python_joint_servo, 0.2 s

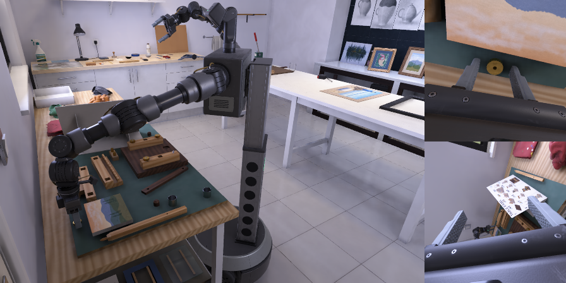R joints 148 61 -113 107 -44 25 -1, 550 -283 590, 60 62 -50, -1 -63 -78, 110. L joints 75 53 -120 22 -62 34 115, 455 738 32, 0 0 -100, -71 71 0, 54. Torso joints 790. Base. Camera -204 1394 736, 21 -88 -43, -97 -24 1
right.servo_j([2.583, 1.064, -1.973, 1.873, -0.774, 0.433, -0.021])
right.gripper.move(0.110)
left.servo_j([1.316, 0.928, -2.102, 0.385, -1.083, 0.596, 2.008])
left.gripper.move(0.054)
torso.move(0.790)
base.move(0.000, 0.000, 0.000)

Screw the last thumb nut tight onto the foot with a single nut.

right.servo_j([2.584, 1.064, -1.973, 1.874, -0.774, 0.432, -0.021])
left.servo_j([1.298, 0.915, -2.120, 0.365, -1.059, 0.622, 2.023])
